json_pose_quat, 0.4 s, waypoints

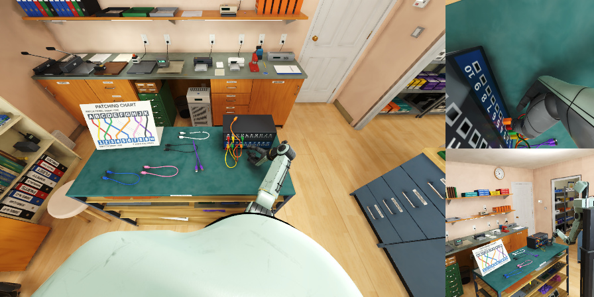R 674 179 926, 26 95 -19, -22 -13 -97, 8, tips 20 37 148, 21 76 150, 8 53 89, -13 48 79. Base. Head 30 52. Camera 95 37 1676, 53 31 -79, 50 -87 0
{"arm": {"position": [0.674, 0.179, 0.926], "rotation": [0.637, -0.751, 0.172, -0.029], "gripper": 0.008, "thumb": [0.020, 0.037, 0.148], "index": [0.021, 0.076, 0.150], "middle": [0.008, 0.053, 0.089], "ring": [-0.013, 0.048, 0.079]}, "base": [0.000, 0.000, 0.000], "head": [0.523, 0.907]}

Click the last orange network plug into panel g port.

{"arm": {"position": [0.635, 0.120, 0.947], "rotation": [0.598, -0.787, 0.146, -0.040], "index": [0.020, 0.076, 0.150], "middle": [0.008, 0.052, 0.089]}, "base": [0.000, 0.000, 0.001], "head": [0.522, 0.907]}
